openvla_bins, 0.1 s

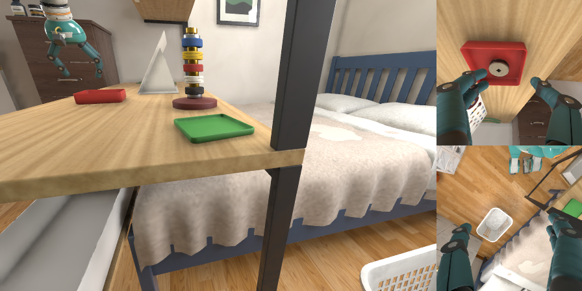R 270 -244 -81, 0 92 39, -83 -22 52, 126, tips 0 -75 146, 12 74 147, -12 74 147. L -443 -239 583, -14 69 71, -95 11 -29, 73, tips 0 45 145, 12 -45 146, -12 -44 146. Base. Head 34 23. Camera 107, 0 -92 -39

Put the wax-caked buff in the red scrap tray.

128 128 128 128 128 128 255 128 128 128 128 128 128 128 128 128 124 126 116 128 128 128 147 128 128 128 128 128 128 128 128 128 128 128 128 128 128
